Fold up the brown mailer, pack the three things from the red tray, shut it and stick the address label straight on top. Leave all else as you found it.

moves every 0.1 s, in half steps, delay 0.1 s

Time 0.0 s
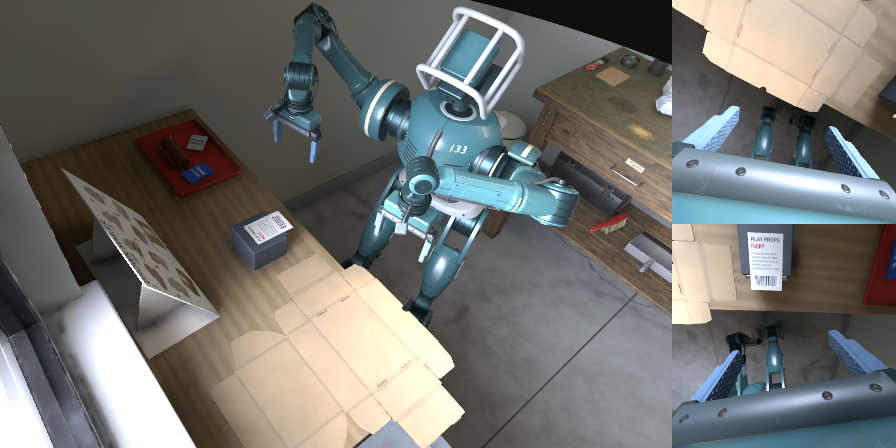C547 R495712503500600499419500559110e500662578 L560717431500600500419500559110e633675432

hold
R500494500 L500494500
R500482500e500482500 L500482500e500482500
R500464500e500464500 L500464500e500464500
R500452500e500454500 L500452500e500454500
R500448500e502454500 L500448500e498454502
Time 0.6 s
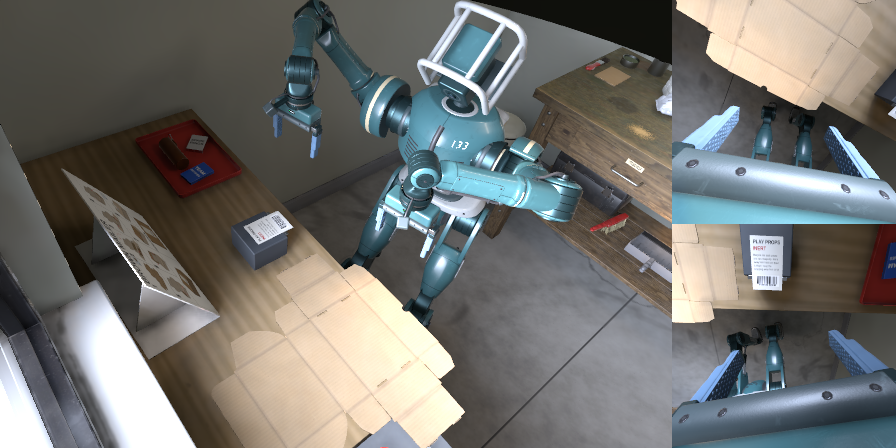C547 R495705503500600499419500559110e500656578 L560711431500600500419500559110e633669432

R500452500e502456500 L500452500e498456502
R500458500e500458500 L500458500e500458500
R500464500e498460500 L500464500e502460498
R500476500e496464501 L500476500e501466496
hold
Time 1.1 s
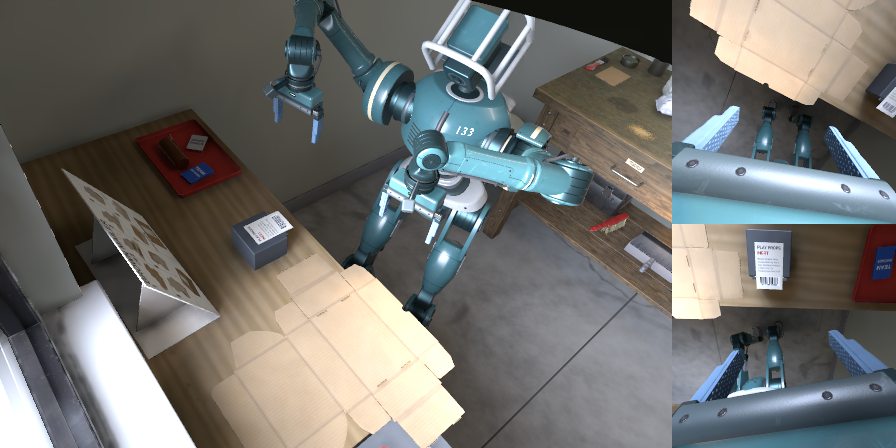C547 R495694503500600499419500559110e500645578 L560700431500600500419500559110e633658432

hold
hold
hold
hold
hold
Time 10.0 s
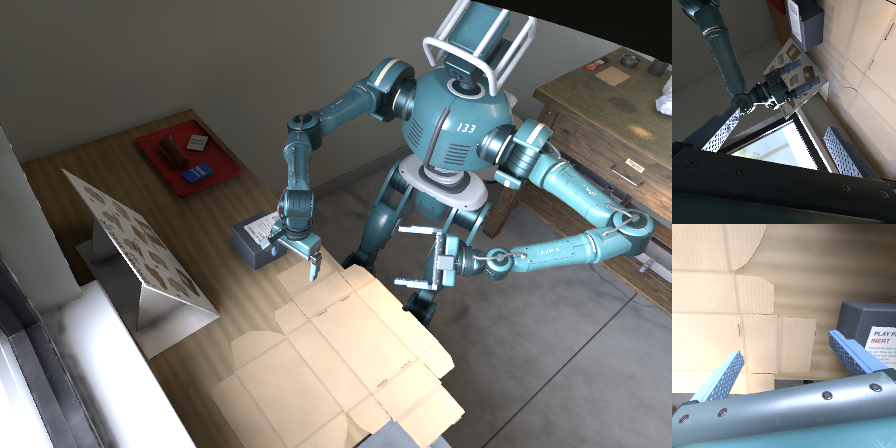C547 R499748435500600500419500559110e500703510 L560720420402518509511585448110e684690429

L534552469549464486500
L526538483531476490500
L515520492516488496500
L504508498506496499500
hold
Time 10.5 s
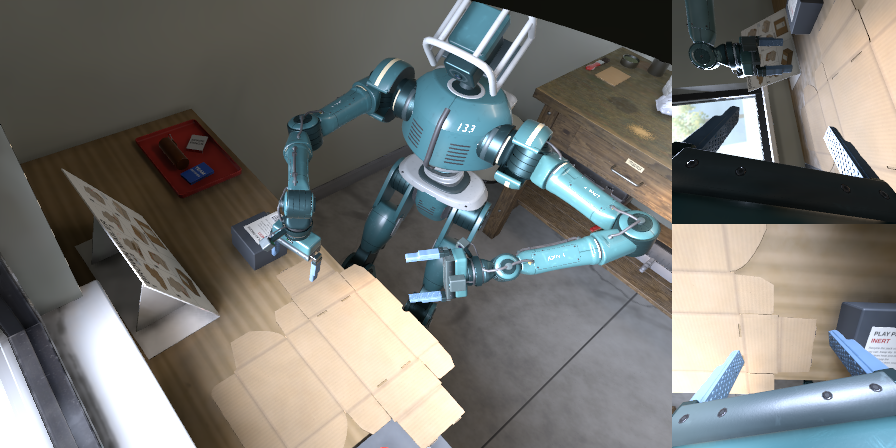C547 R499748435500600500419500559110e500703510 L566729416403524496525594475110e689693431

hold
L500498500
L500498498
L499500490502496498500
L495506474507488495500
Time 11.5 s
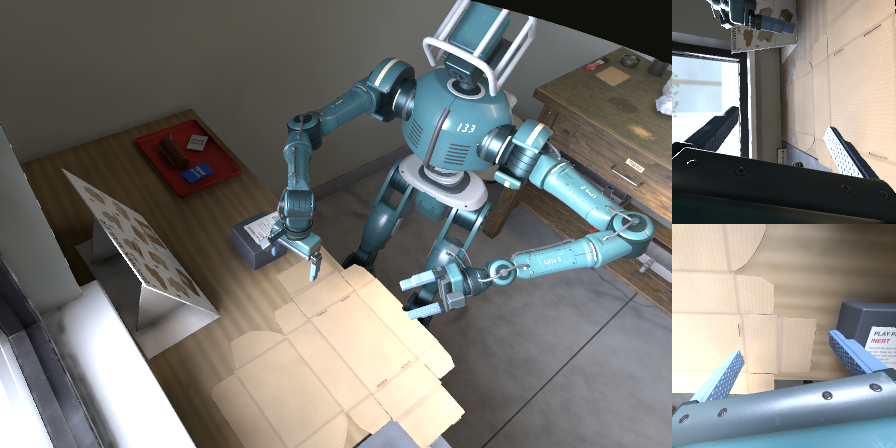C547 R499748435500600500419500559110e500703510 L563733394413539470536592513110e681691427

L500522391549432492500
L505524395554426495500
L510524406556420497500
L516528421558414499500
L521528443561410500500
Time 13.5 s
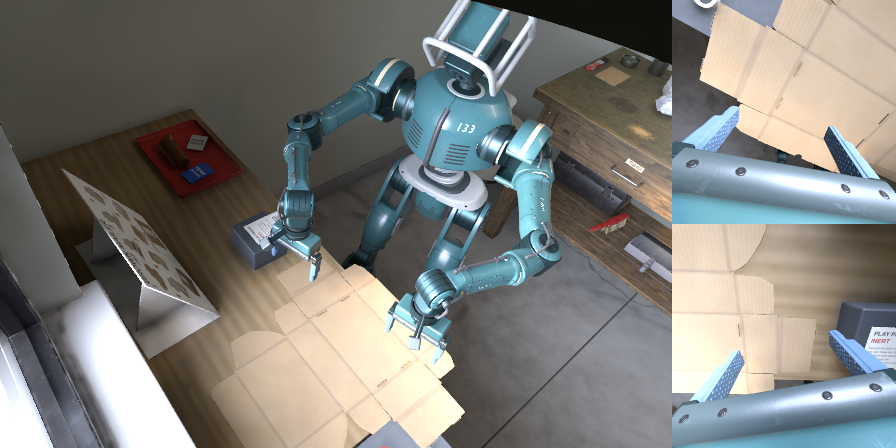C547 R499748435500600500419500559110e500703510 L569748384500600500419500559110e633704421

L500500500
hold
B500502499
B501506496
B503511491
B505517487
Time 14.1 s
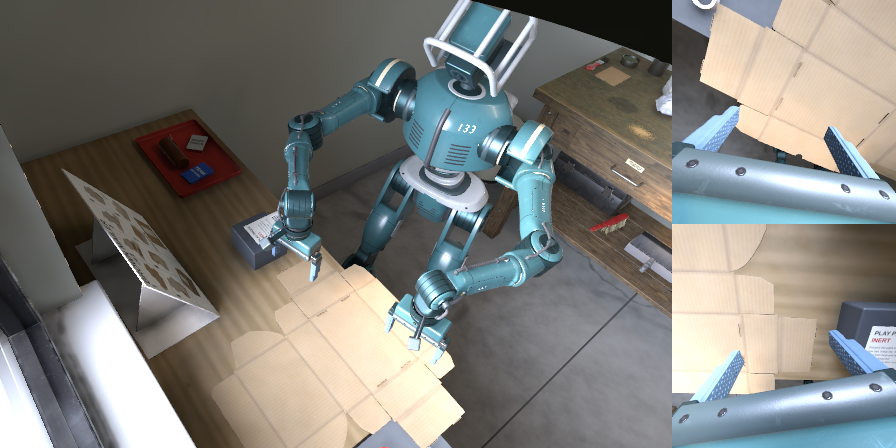C547 R500748435500600500420500560110e501703509 L568748383500600500421500561110e633704419

B506522483
B507527479
B508531476
B509534474
B510536473
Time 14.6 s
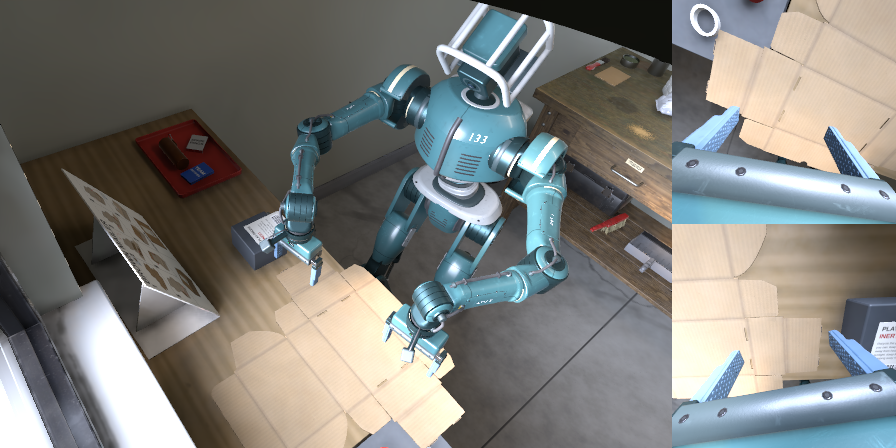C547 R501748432500600500425500566110e508703506 L565748375500600500425500566110e632704406

B511537472
B510537472
B510536472
B509534473
B509532475
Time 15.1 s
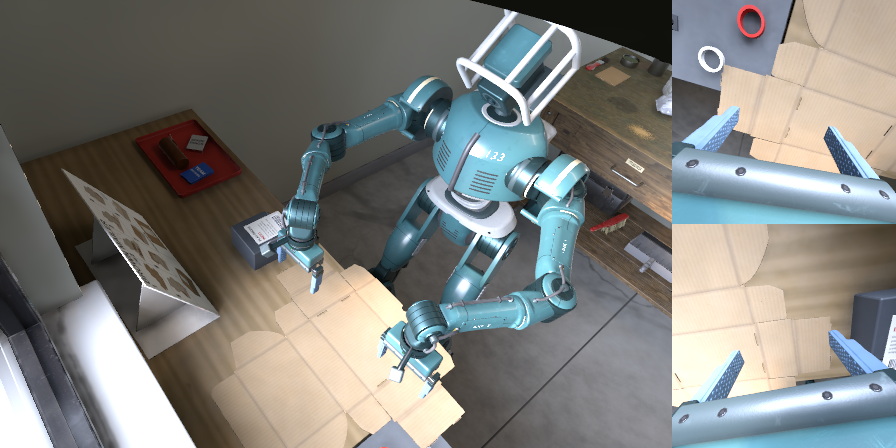C547 R502748427500600500432500573110e517703501 L560748364500600500432500574110e630703388

B508529478
B507524481
B505519485
B503514489
B502509493
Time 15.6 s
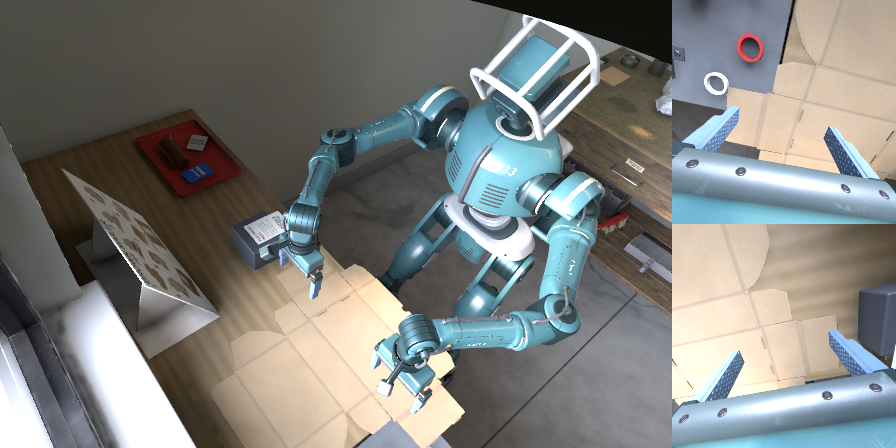C547 R502748425500600500437500578110e522703497 L557748358500600500437500578110e628704377

hold
hold
hold
hold
hold
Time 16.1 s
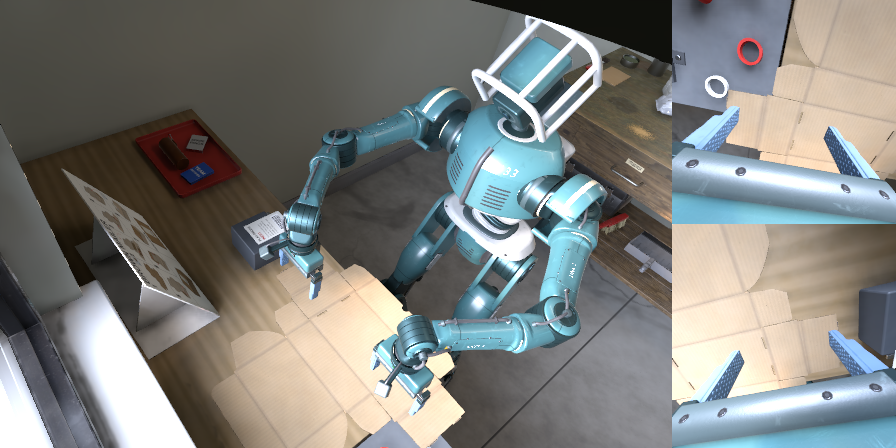C547 R502748424500600500437500578110e523703497 L556748358500600500438500578110e628704376

hold
hold
R493548491498500496460 L491550493502500502460
R488598481493500495500 L482600486507498505500
R483626478493500493500 L480628482509498505500
R483614478493498495500 L482618482507500505500
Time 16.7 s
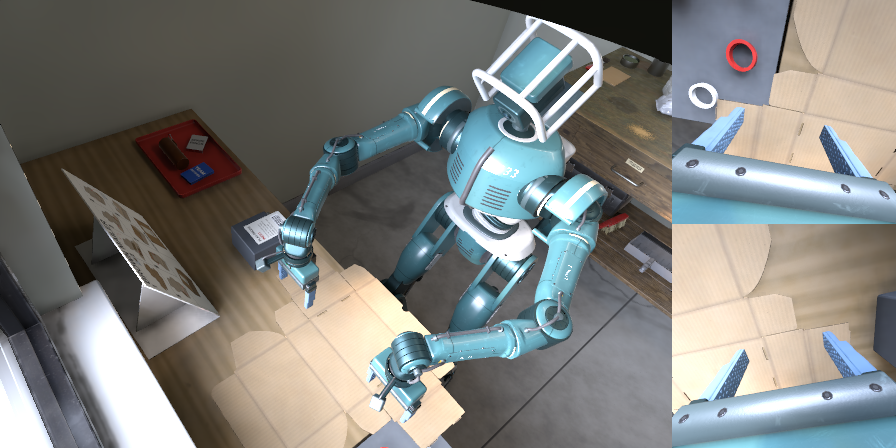C547 R500767421504600496437505578082e525711494 L553767355497600505437495577084e625711379

R490582487 L489586491
R497550494 L494552497500500502500
R500528498498500500500 L498528500
R502522500 L500522502
L500514502
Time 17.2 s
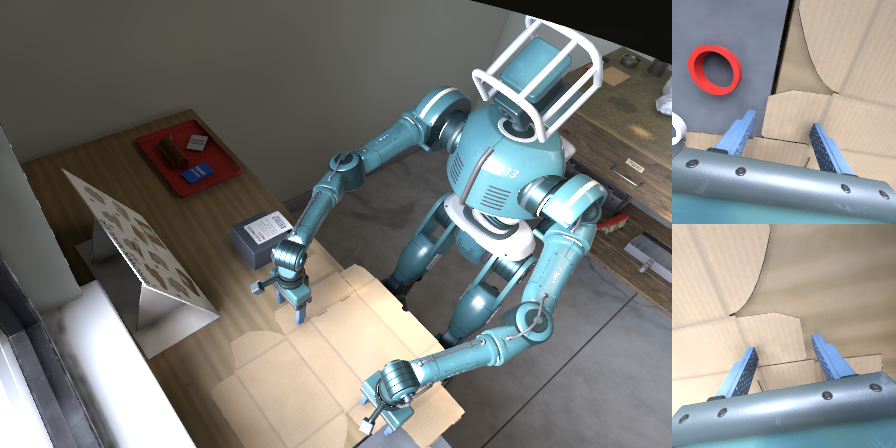C547 R499777420504600494437507577070e529716490 L552778354496600505437494577070e622717382

R500508500
hold
hold
R509506489 L491506511
R516502480 L482502520504500501500
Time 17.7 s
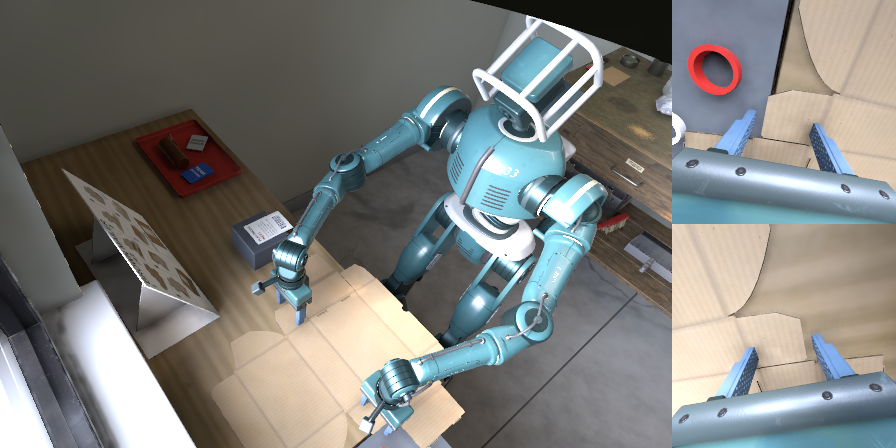C547 R499778420504600495437506577071e530716489 L552778354496600504437495577071e621717382

R519502477 L481502525
R514500484 L488500516
R511490489 L492490513
R510478487 L492478513
R512462486489500491500 L488464514511500509500e505480491
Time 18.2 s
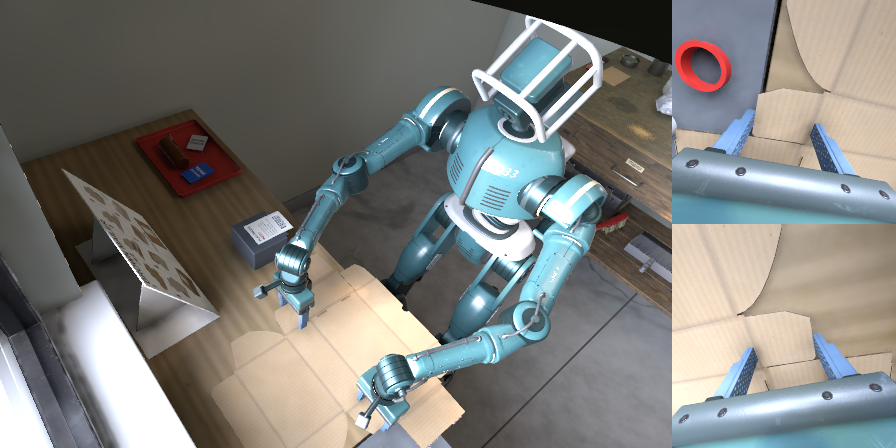C547 R501775417504600496437506578073e531715487 L550775356496600505437494577073e621716383

R516454484480500484500 L486456516520500516500e515482488
R518452482469498476500e467496542 L484450520531502524500
R519450477459498467493 L483450522541502533493
R523450475455498461500 L481452525545502537500
R525456473453498462486 L477458527547502538490
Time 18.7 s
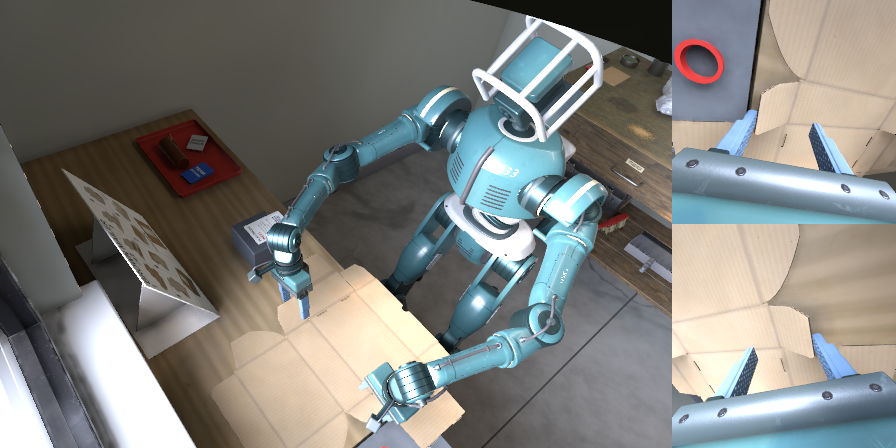C547 R503763415523593471442537572067e524715498 L548763359476593529441463572068e626714379

R526470470457498465500 L476470529543500535500
R526482468466500470489 L474482532536500528489
R528496468477500479500 L474496532527502519500
R526508468486500488487 L474506532515502510486
R526520470 L476520529504500503500
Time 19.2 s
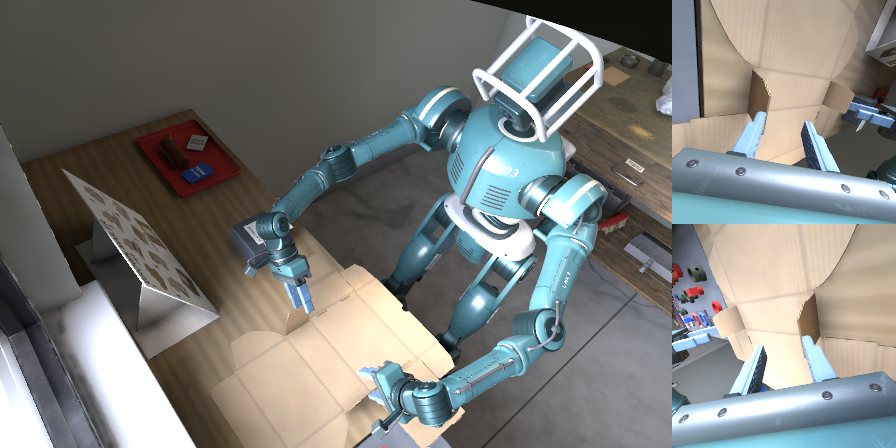C547 R509757407541575449452566558036e524720501 L542757366458575551453434559035e627718380

R523526471504500501487 L477528529498500496487
R521530475511500509500 L479530527489500491500
R519534477516500514482 L483536524484500488483
R514548484518500516500 L486548518482500486500
R508554487518500516485 L489556511482500484484
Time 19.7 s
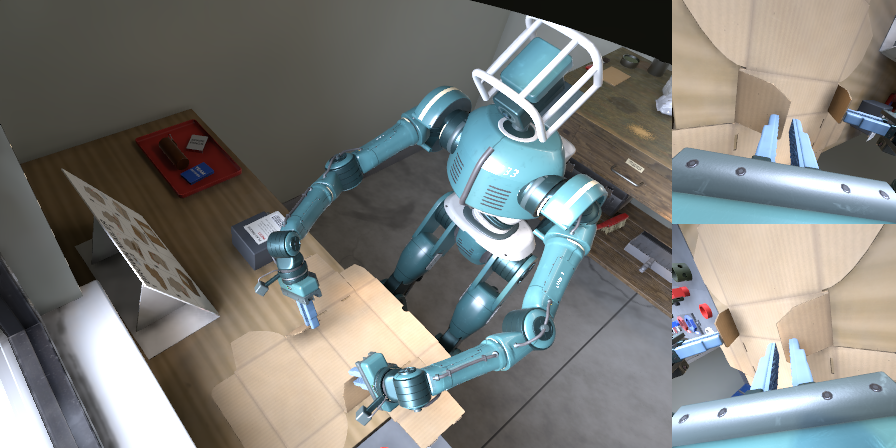C547 R514765402535583457447556564010e529720492 L537766372465583543448444565011e623720383

R502558498518500514500 L496556502482500484500
R489564509520500514500 L509562489484498484500
R498532500 L502532498491500493500
R500506502504500503500 L502506498494500497500
R498482502507502505500 L504482498493500495500
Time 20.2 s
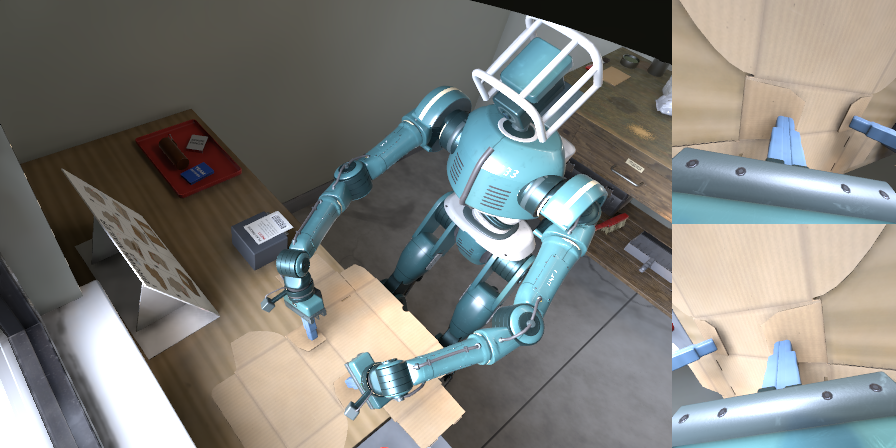C547 R514775402528590467443543570000e534720486 L537775372473590533443457570000e620722385

R498458502511498511500 L501458496489502491500
R502434500510486517500 L500434502483514492500e493456491
R514430498507470521540 L498432512478532499500
R540454513507454523500e483474510 L500458528477558511500
R565484532509442525540 L503490540480580521500
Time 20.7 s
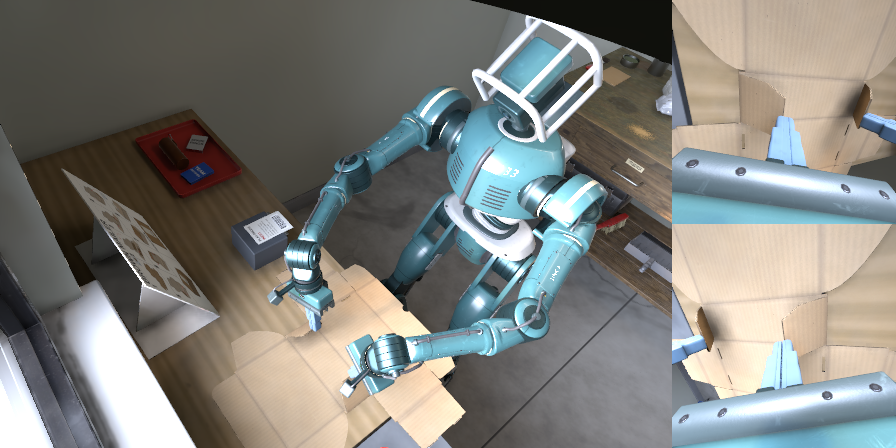C547 R518762402518596477425528560009e532712486 L537762375479595524461470587000e620714383

R578504544509438525540 L506512546483590524500
R580510544505436526540 L506516546483592526500
R580514544503436524540 L505524542481594527500e516516496
R578518542503436522540 L505530538481594527500e514516498
R578520542503436522540 L505534538481592527500e510518499
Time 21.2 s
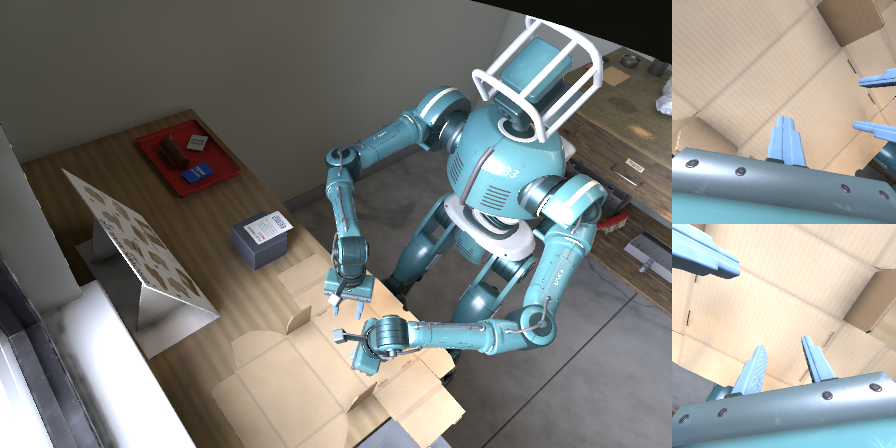C547 R538764414504599489401505509054e526715494 L538767386479594525545487588000e624719381

R578520544503434524540 L504536534483586524500e508518501
R577518547503436524537 L503538522490556515500
R575516547503436524500 L499540510497522506500
R575518547503436522500 L498538502
R570514544503440522500e503492492 L500532500
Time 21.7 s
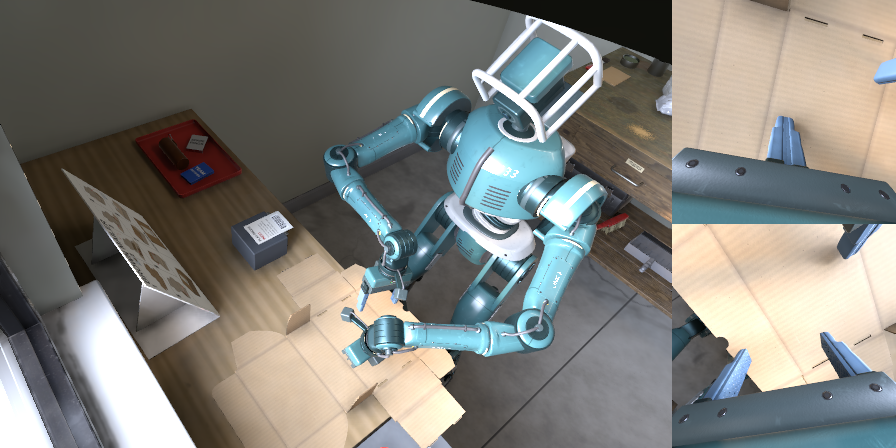C547 R560769427487598488417482447100e525716496 L539777391478594527578500563000e625723383

R546508528502462514500e503490492 L500522500
hold
hold
hold
hold
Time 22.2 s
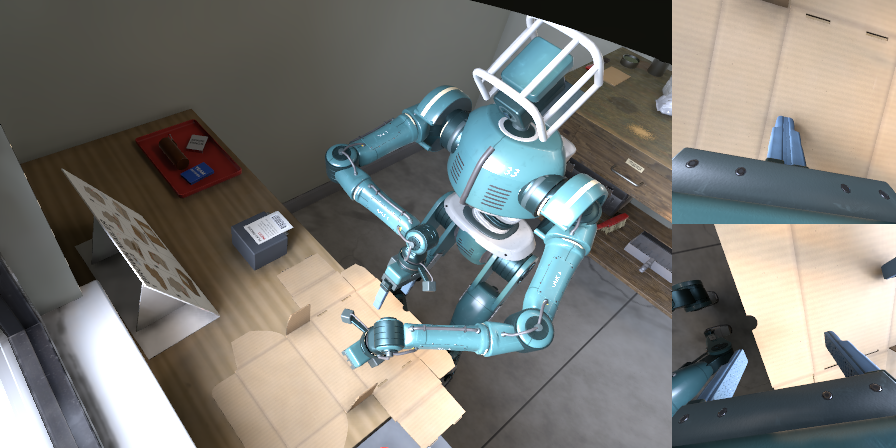C547 R564770429484598487424479438100e525714495 L539777391478594527578501563000e625723383

R498502498
hold
R496504497
hold
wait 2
R498524496495500507500
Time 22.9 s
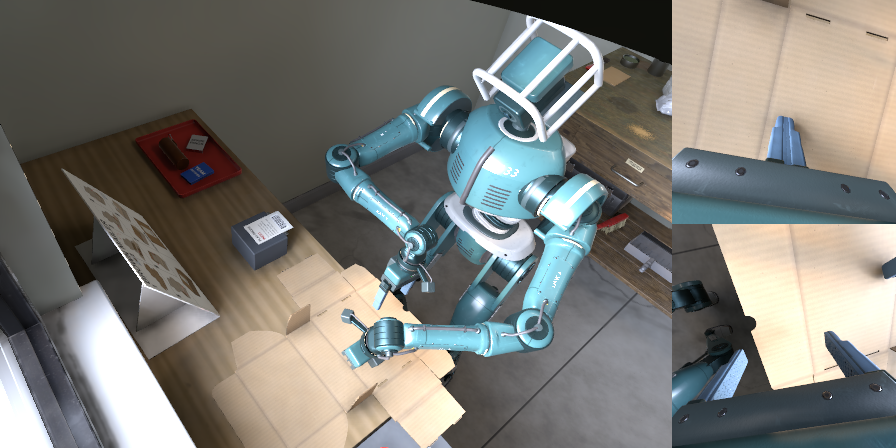C547 R564770429484598487424479438100e525715495 L539777391478594527578501563000e625723383

R497546494488500514500
R495542493486500518500
R486522488486500518500
R482504486488500516500
R482492486489500511500
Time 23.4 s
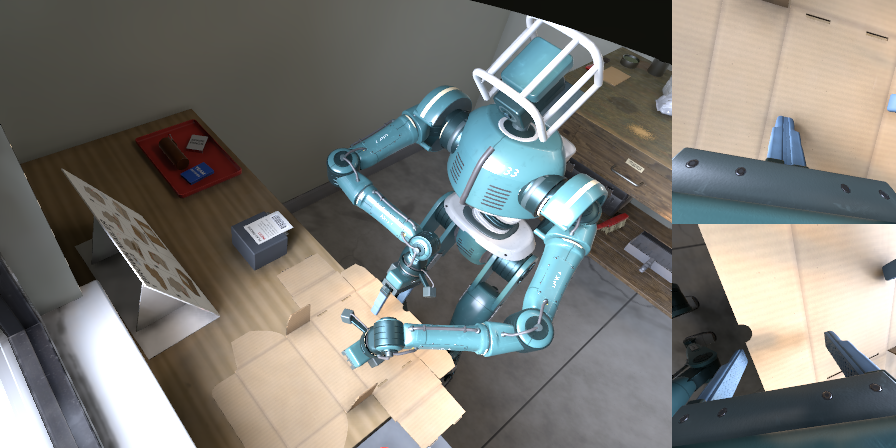C547 R561777427470592476428462442100e527718495 L539777391478594527578501563000e625723383

R487478490493500509500
R491468493497500504500
R491456493
R491452491496500502500
R486448488493500509500
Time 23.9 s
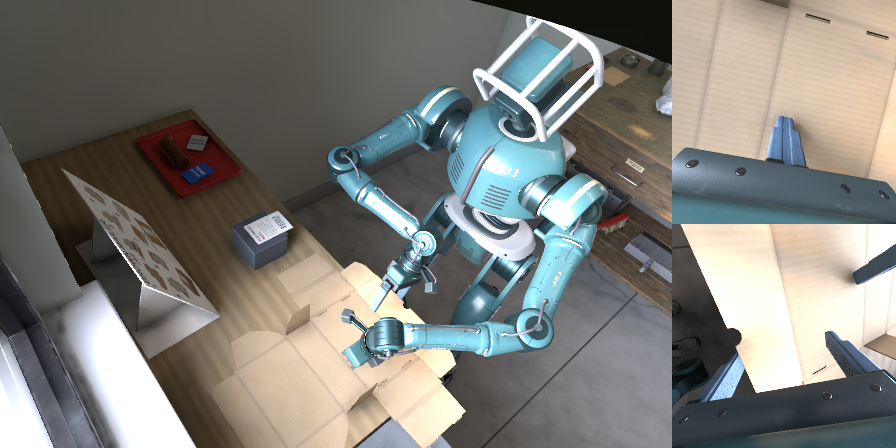C547 R560770426466590473430457443101e526713494 L539777391478594526578501563000e625723383

R482446482488500516495
R477446479482502520500
R473452475480502521485e496466497
R470464474482500520500
R468474474484500518485
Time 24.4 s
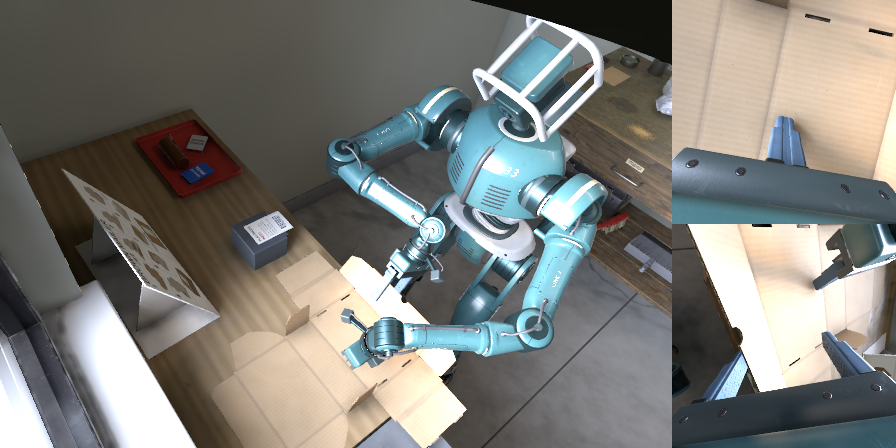C547 R556757423454581463438441449087e525706493 L538777391477594526578501563000e625724383

R468484474488500514500
R468494474491502509483
R468504474496502502500
R468514472502500498483
R466524472507500491500
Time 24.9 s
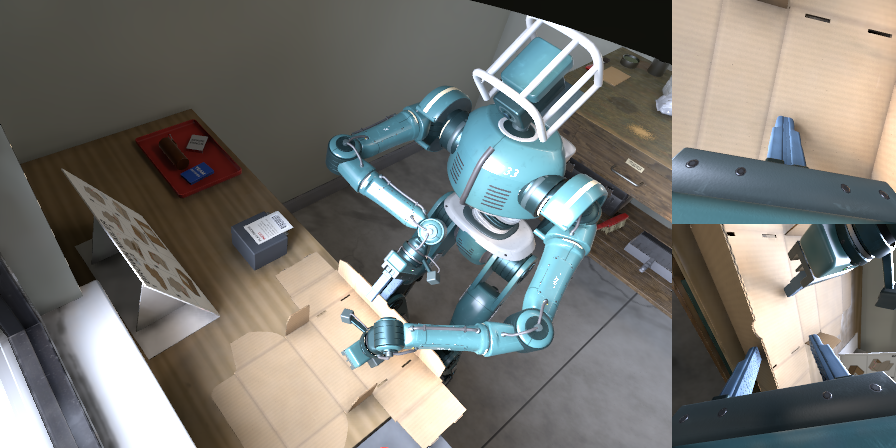C547 R549755417448574458442433453058e525705493 L538777391477594526578501563000e625724383

R466534474510500487488
R467544476514500482500
R469550476516500482500
R473556479514500482500
R480558484512500484500
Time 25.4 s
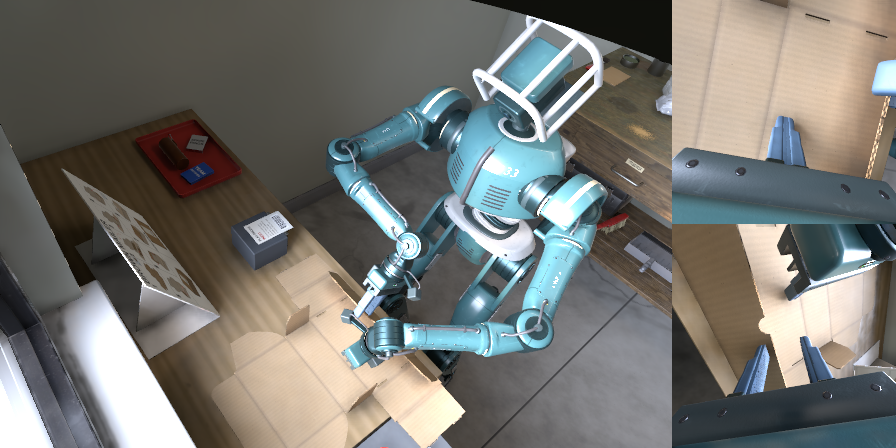C547 R542764411459585467434447447041e526709493 L538777391477594526578501563000e625724383

R480562486511500489500
R482564488509500491500
R485560492
R487556494
hold
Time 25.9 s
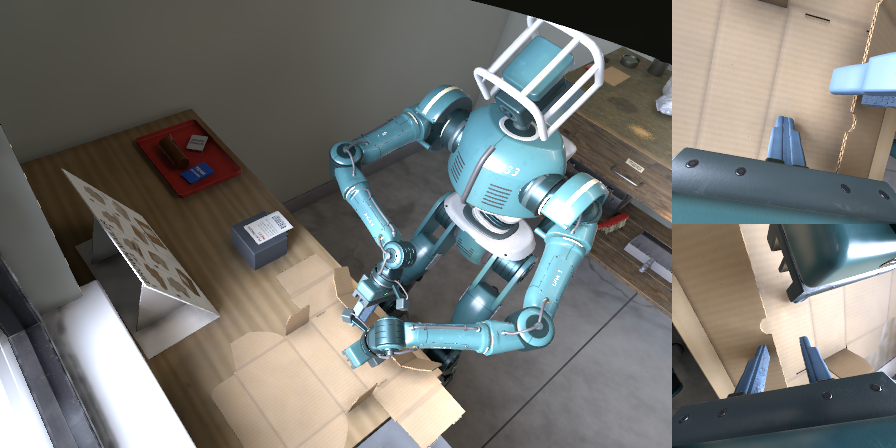C547 R540768409466590472430456443040e527712492 L538777391476594525577502563000e625724383

R494538499
hold
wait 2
R496536499
hold
hold
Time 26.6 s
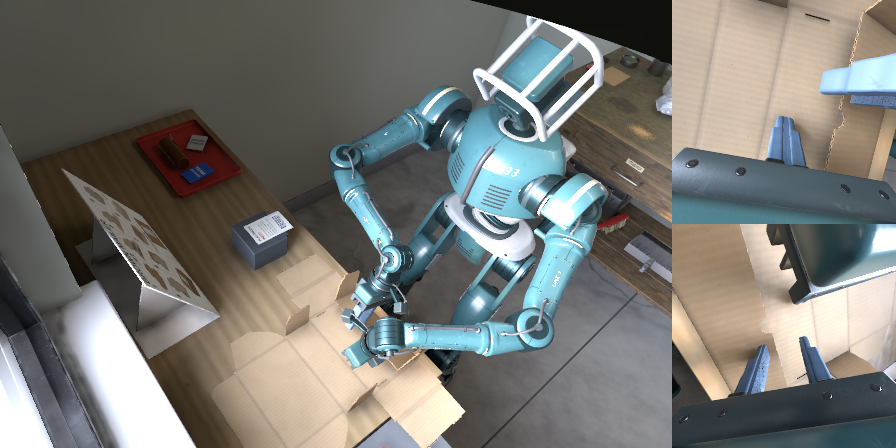C547 R539770409466590472431456443039e527712492 L538777391477594526578502563000e625724383

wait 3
R496530501502502498528
R494490513507502493500e491486509
R496448529514500484500e482462516
R496420549518500480500e475452527
R500414566521500475500
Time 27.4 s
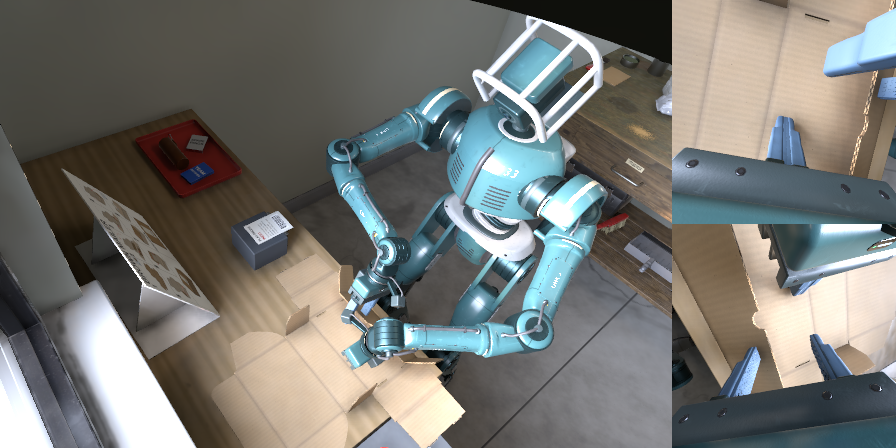C547 R539758416477595481426470440068e524706495 L538777391477594526578501563000e625724383

R511440589523500473500
R524468606523500473500
R533486615523500473500
R535492617521500475500
R539504616514500484500e477506573
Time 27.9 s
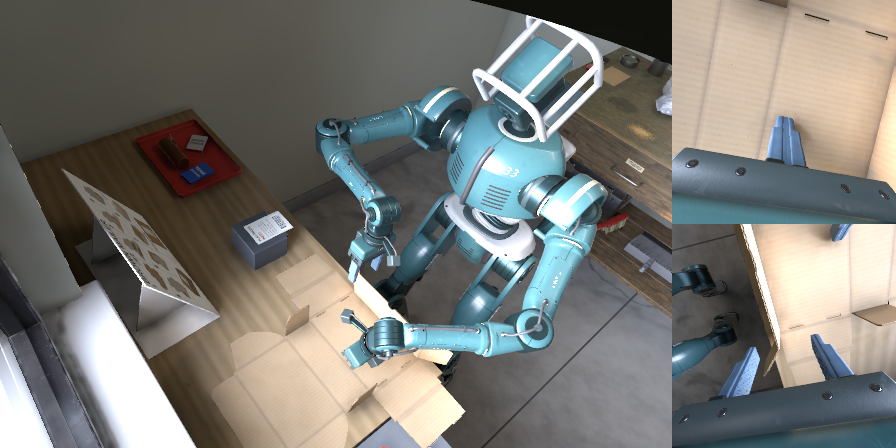C547 R545751441497600497422496437067e516704511 L538777391477594526578501563000e625724383

R541518616
R540534608
R536550594
R525578567
R513594541
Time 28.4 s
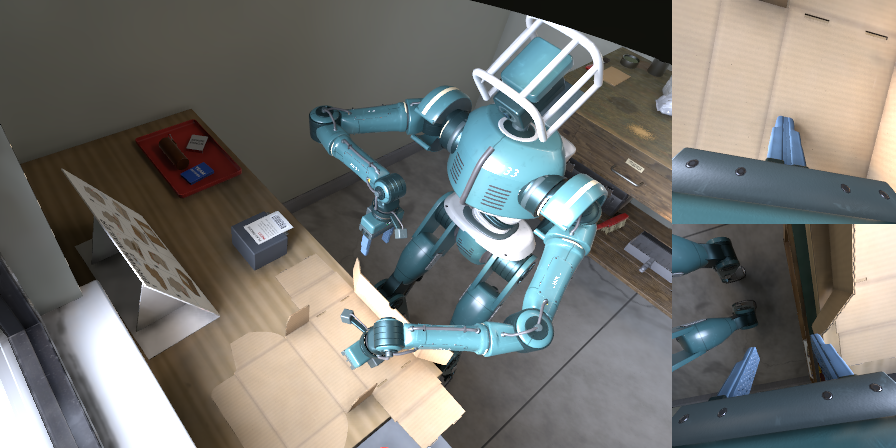C547 R554765467499600499422499437067e513710529 L538777391477594526578501563000e625724383

R506568517
R503526506
hold
hold
hold
hold
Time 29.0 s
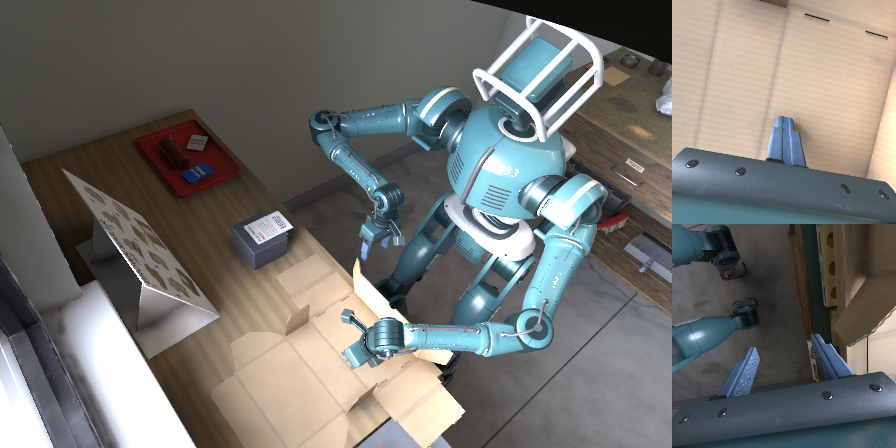C547 R555770468500600500422500437067e514714531 L538777391477594526578501563000e625724383

R480520488
R463536479
R450532468500498498500
R445514461
R440504455500500500500e498488482
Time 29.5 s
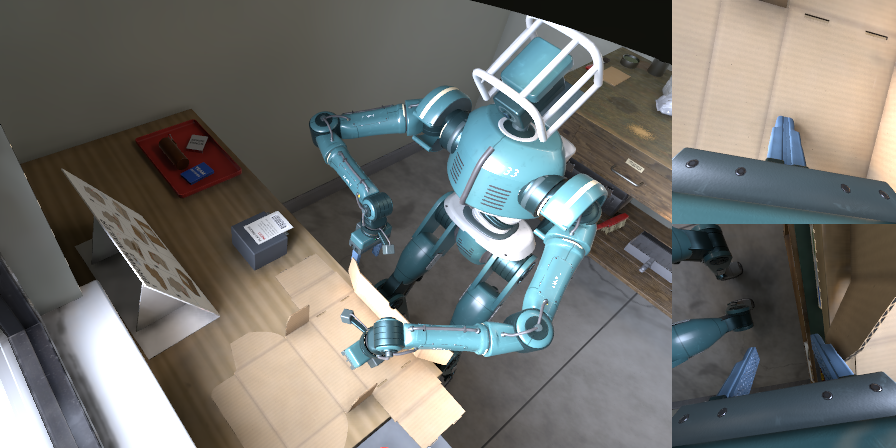C547 R544775461501600500423500437067e514716531 L538777391477594526578501563000e625724383

R439502451
R450502442
R467500432
R490500423
R508500420500500500489
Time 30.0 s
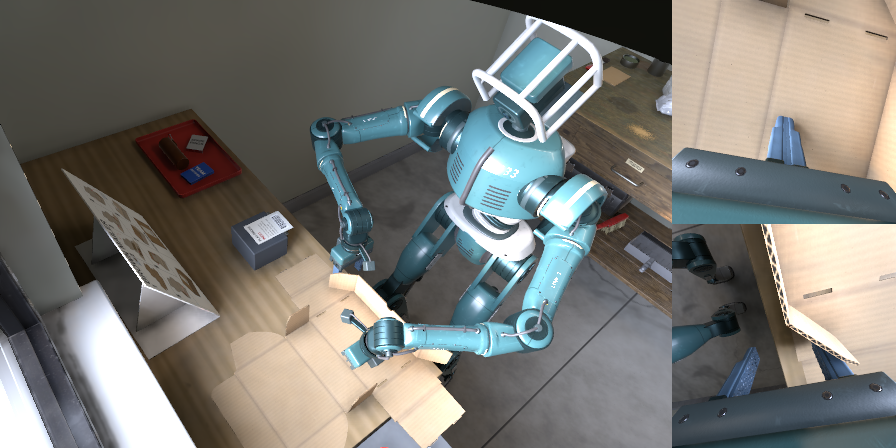C547 R536775447501600500423501437067e516714519 L538777391477594526578501563000e625724383

R529502424
R544502434500500502460
R550502447498500502460
R545502460498498500462
R529502472
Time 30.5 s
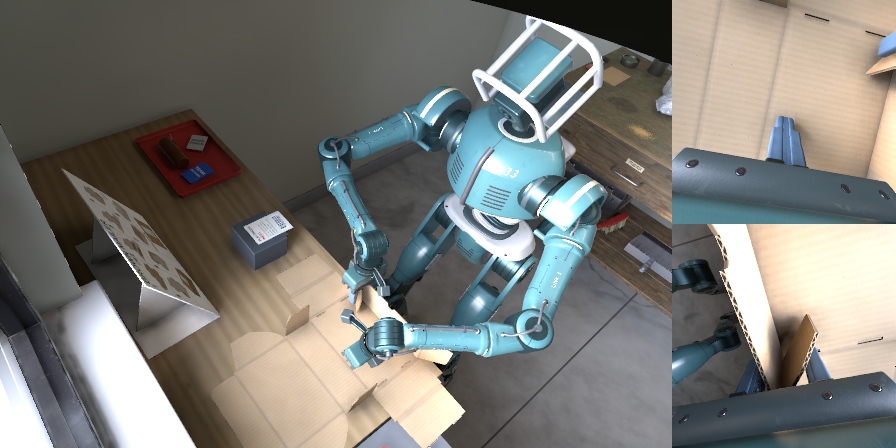C547 R547775431500600500423500436025e522716502 L538777391477594526578501563000e625724383

R514502480
R503502490
R501502494
hold
R499500494500500500517
R495494491
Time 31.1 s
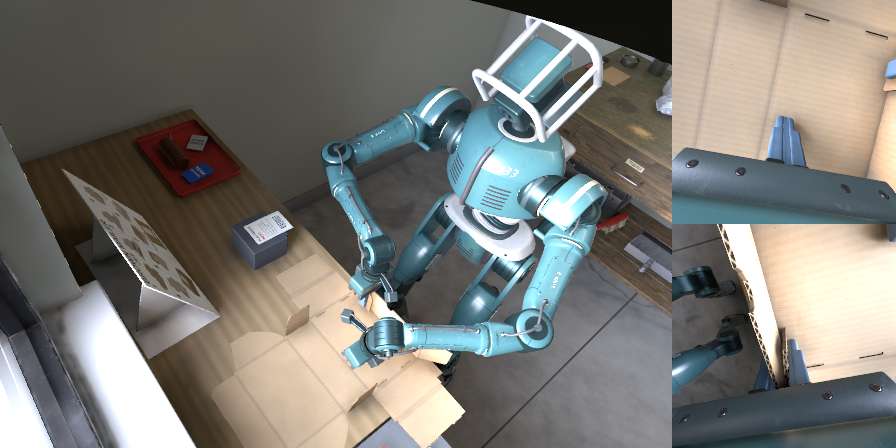C547 R548775429500600500423500436012e523716500 L538777391477594526578501563000e625724383

R490482485e501484492
R490452487e497466492
R495422489
R497406490
R497408492500500498500 L504514501499500496540
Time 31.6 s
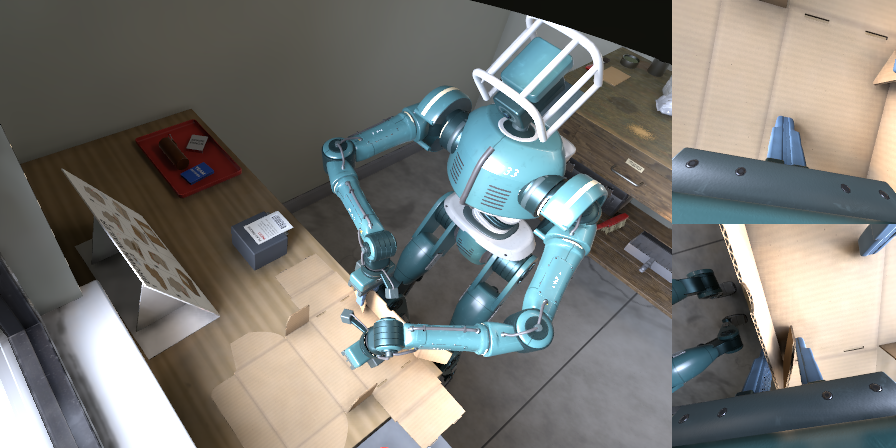C547 R547763426500600500423500436028e523708498 L538777391477594526578501563000e625724383

R495434489495500495500 L510474499495500493540
R491466479489500489500 L520428495491498489540
R483490460480500482500 L541402493484498488540
R476508441473500479472 L570412493482500486540
R478542436473500479500 L592430494482500484537
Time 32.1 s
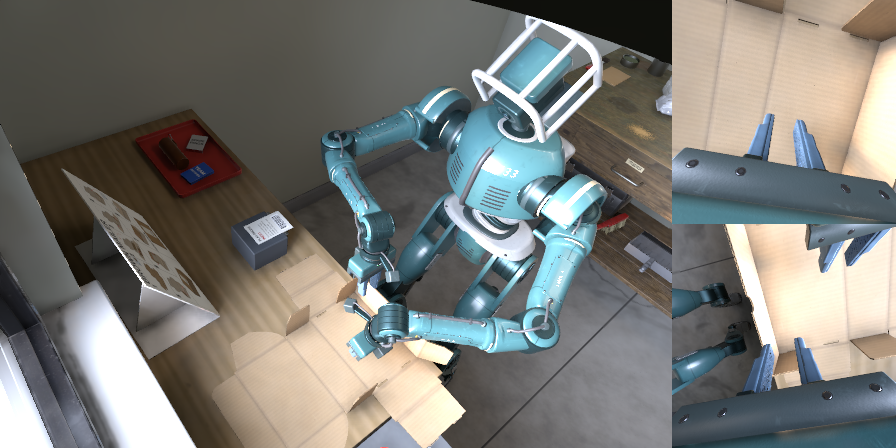C547 R543752418511598487423500436025e522707498 L547761390486598516577501563040e629715378

R485574443477500481500 L604440495482500482500
R491594459484500486500 L613458502484500484500e573466469
R494596472489502491500e514548498 L618474507488500487500e583478473
R500580486 L622488511491500491500e594488478
R501558494 L623496515493500493500
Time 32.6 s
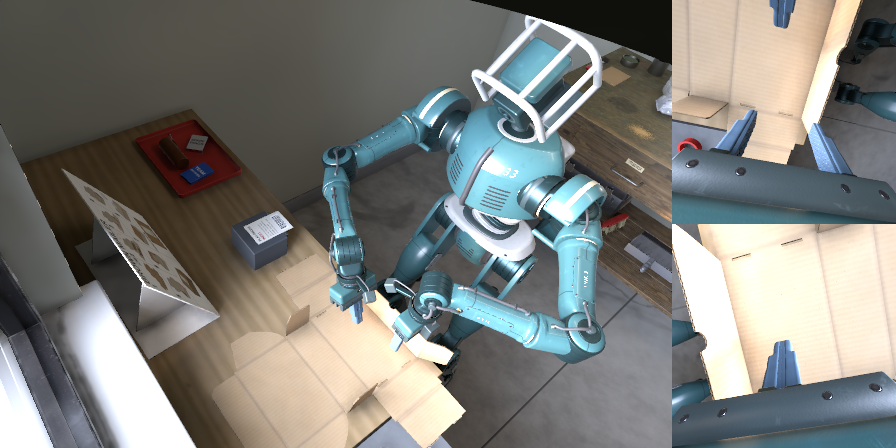C547 R541772408522594474423501437000e525720498 L576751391496600503577501563068e649709370

R502544500 L624508521495500493500
R500536500 L620516525497500494500
R502524500 L610532526498500496500
L594552524
L565582518
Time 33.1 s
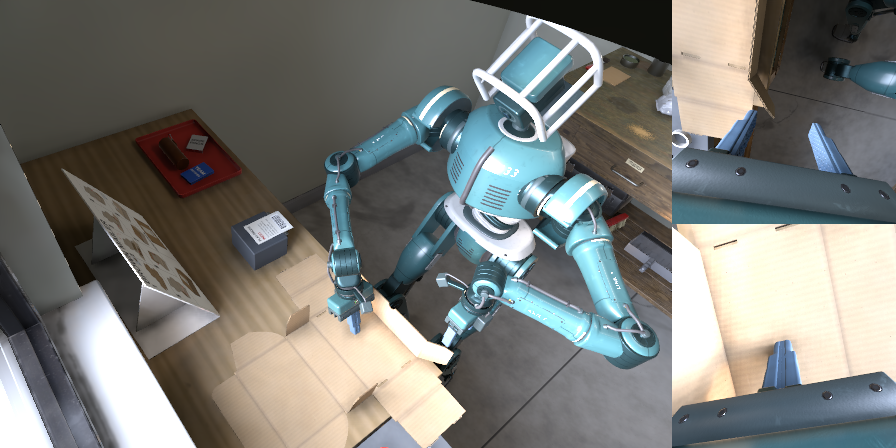C547 R541777408522594473423500437000e526722498 L605757397499600499577501563068e675709370

L537596509
L517568504
L504526499
hold
hold
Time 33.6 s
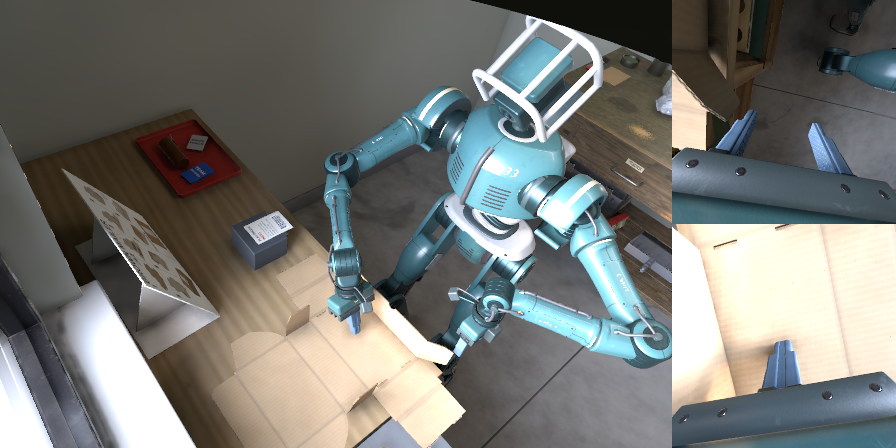C547 R541777408522594473423500437000e526722498 L611770399500600499577500563068e680712372

hold
hold
L496502497
L495502495
hold
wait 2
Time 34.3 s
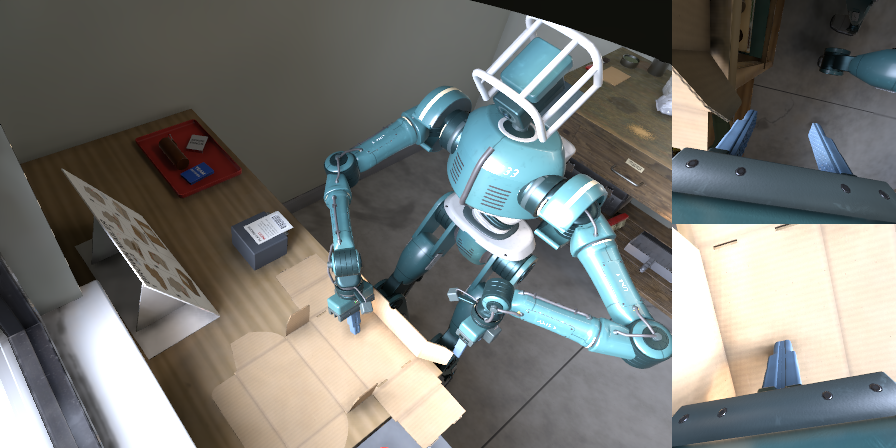C547 R541777408522594473423500437000e526722498 L610770398500600500577500563068e680712372

L489520489
L475536479
L461532467502498500500
L452514456e465504494
L445502449500500500500
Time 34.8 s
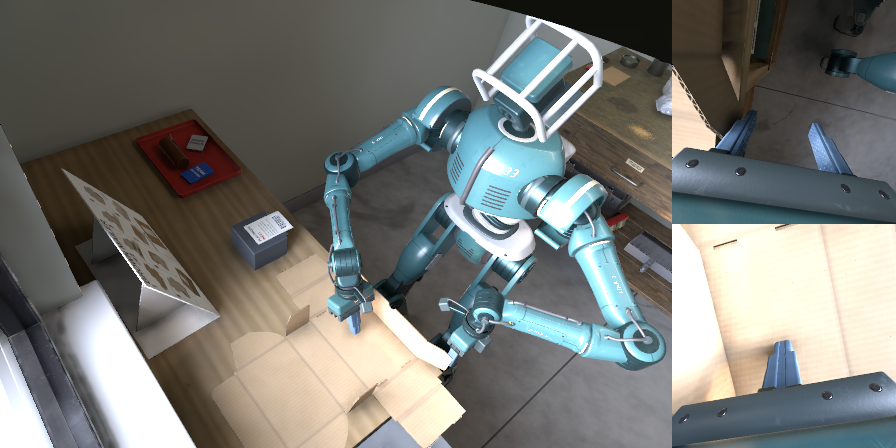C547 R541777408522594473423500437000e526722498 L603776392500600500577500564068e675715371

L441502449
L435502462
L427502479
L422500504
L422500524500500500489
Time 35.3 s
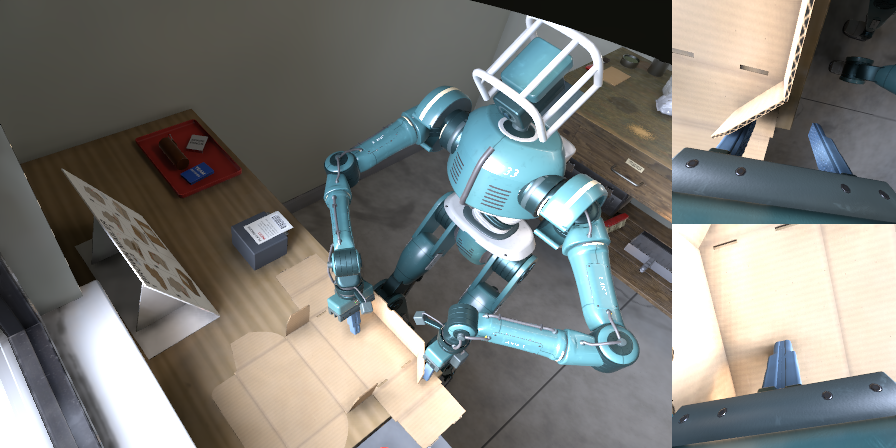C547 R541777408522594473423500437000e526722498 L586776385500600500577500564068e659717371

L431502543
L444502553500500500460
L459502558500500500460
L470502552500500500462
L478502535e471500508
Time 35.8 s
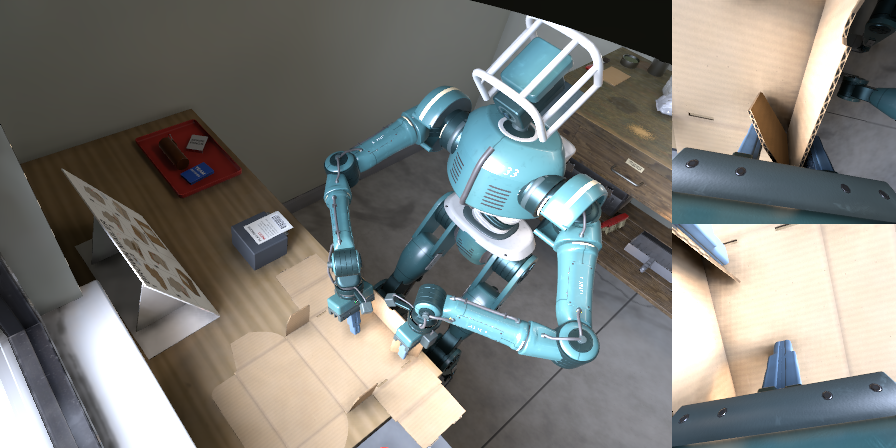C547 R541777408522594473423500437000e526722497 L572775399501600500577500564026e643721374

L482502516
hold
hold
R502524500
L492500497500500502516
L485494494
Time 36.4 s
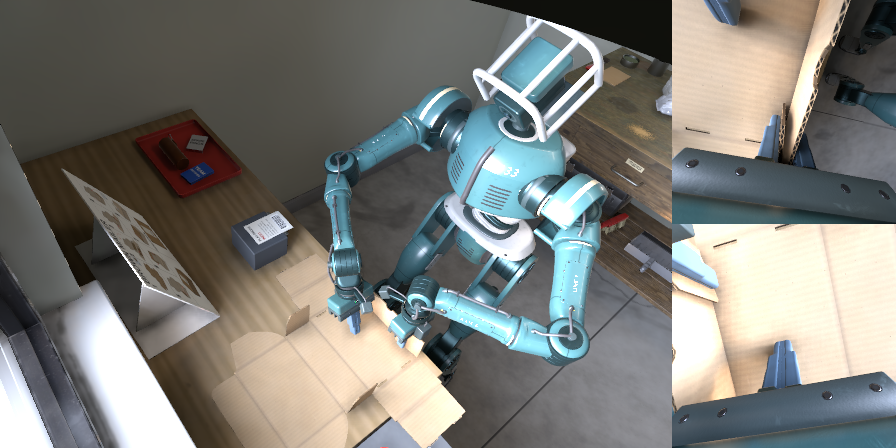C547 R541777408522594473423500437000e526722498 L571775401501600500577499564014e640720375

L481482490
L485452492
L487422496500500502500
L490404499
L493408495500494500500
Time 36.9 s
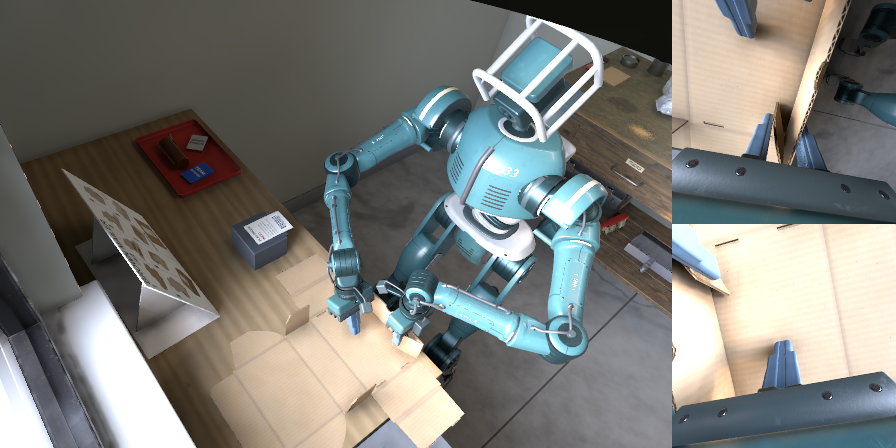C547 R541777407522594473422500437000e526722497 L568764400500600500577500564028e637715374

R502524504502498500500 L496440472500470500500
L496476450500444500500
L486496439501430504500e511492495
L474498439499428508500
L466500440498428512500
